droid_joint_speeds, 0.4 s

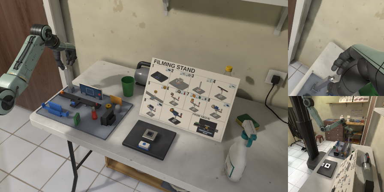R joints -12 20 100 -4 -83 6, 680 133 185, 0 0 -100, 100 9 0, 33, tips 20 30 149, 30 82 150, 8 82 150, -13 48 80. Torso joints 673. Camera -86 -783 862, 68 39 -62, 51 -86 2

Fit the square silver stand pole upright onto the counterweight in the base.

[0.00, -0.05, -0.12, 0.00, 0.17, 0.01, 0.74, 0.000, 0.000, 0.000, 0.000, -0.002, 0.000, 0.000, -0.002, 0.000, 0.000, 0.000, 0.002, 0.000]
